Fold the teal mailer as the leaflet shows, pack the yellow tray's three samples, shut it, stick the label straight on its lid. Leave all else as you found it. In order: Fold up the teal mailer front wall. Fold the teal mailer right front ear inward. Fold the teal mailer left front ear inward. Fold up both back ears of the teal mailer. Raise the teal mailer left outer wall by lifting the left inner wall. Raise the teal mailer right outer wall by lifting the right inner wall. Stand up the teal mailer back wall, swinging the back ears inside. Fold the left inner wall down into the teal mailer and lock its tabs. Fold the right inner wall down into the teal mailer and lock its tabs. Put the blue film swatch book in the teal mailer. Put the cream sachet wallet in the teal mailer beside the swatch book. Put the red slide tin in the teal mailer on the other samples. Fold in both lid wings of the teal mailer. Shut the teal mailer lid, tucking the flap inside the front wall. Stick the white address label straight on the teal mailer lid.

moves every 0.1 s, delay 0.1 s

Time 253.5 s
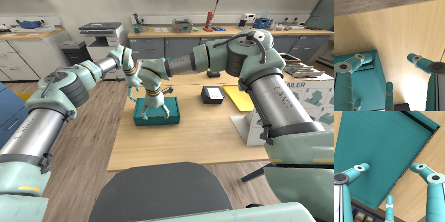C546 R489605348500599516504516401079t500452647i540523648m459524648e555526324 L459605388513599509458497591080t500551647i540477647m459476647e427548316 E494546

R541473500510502498500t500518496i481489494m519489494 L495468476499517499500t500494500i490506500m510506500
R548483505511503498500t500517496i483490494m517490494 L495477469499521499500t500489500i490506500m511506500
R550491509511503498500t500500502i499499502m501499502 L495482468498523499500t500488500i490506500m511506500
R551495511511503497500t500502503i502501504m498501504 L495483468498523499500t500487500i496503500m505503500
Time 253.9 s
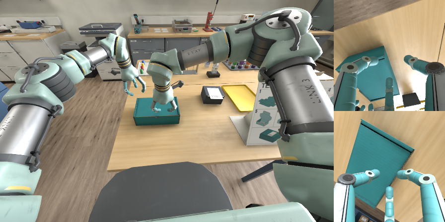C546 R502598350503596527502527404039t500469644i522513643m478513643e566518321 L457596381516599506477498597054t500540647i528484647m472484647e419542313 E494546

R543497509509502498500t500506502i502501503m499501503 L496485473498519499500i499501500
R528498505t500504501i497498501m503498501 Lt500494498i491505497m509505497
Rt500505500m504498500 L499495490t500497500i498501500m502501500
R503499500t500509497i488493496m511493496 L500498496500502500500t500494498i494503498m506504498
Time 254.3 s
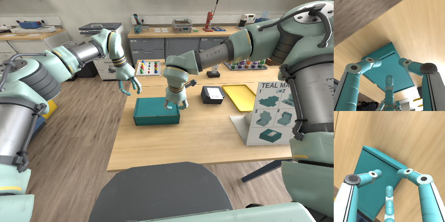C546 R513598353505594535501535406038t500473647i523513647m477513647e574517319 L456592375517598501493500600038t500530646i522488645m478487646e413540311 E494546

Rt500502500i499500500m501499500 Lt500500501i502498501m498499501
Lt500499501
hold
R501498499 Lt500499500
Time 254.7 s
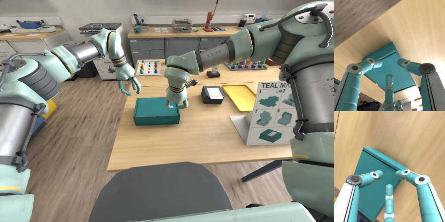C546 R513598353505594535501535406034t500475647i521512647m479512646e574517318 L456592375517598501494500600039t500528647i523486646m476487646e413540311 E494546

R503498499 L500498497500501500500
R510498501502501499500 L500498496
R524499504505502499500
R537499508508503498500
R547499511510503498500
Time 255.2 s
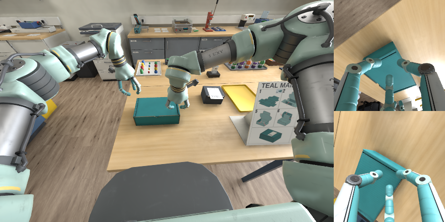C546 R517598354506593537500537407034t500475647i522513647m478512646e578516317 L456592374517598501495500600039t500528647i524486646m476486647e413540311 E494546

R550501513511503498500
R550504514511503498500
R549507515511503498500
R549510516511503497500e530511491
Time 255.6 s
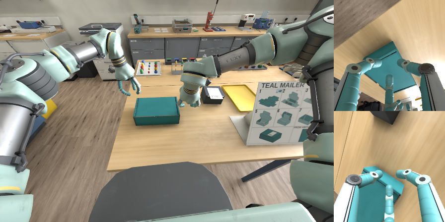C546 R532599359509588547498547412034t500475647i522513647m478512646e590517313 L456592374517598501495500600039t500528647i524486646m476486647e413540311 E494546

R548510517511503497500e530510490
R548511517511503497500e528512490
R548510516511503497500
R548511516511502497500e533522489
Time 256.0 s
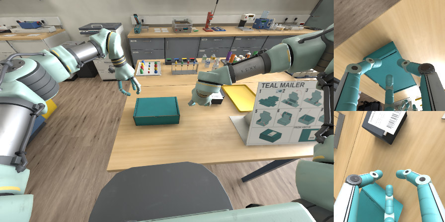C546 R547602365513581557497558418034t500475647i522513647m478512646e599521310 L456592374517598501495500600039t500528647i524486646m476486647e413540311 E494546

R548511515511502498500e535529488
R546513512509502498500e537535487
R543514508508502499500e536536485
R540515506506501499500e534533483
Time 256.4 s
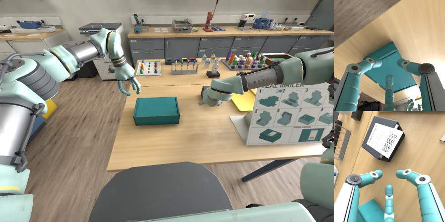C546 R562606370516574565497566425034t500475647i522513647m478512646e611530305 L456592374517598501495500600039t500528647i524486646m476486647e413540311 E494546

R537514505505500500500e530531482
R533512506504500500500e526529483
R526508507e519522487
R516504505
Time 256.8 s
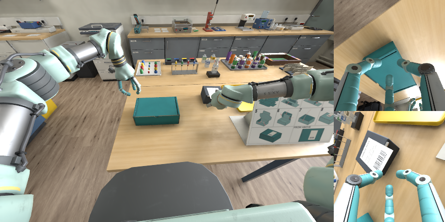C546 R574611372517571569496570429034t500475647i522513647m478512646e620539299 L456592374517598501495500600039t500528647i524486646m476486647e412540311 E494546

R507501502501500499500
hold
hold
hold
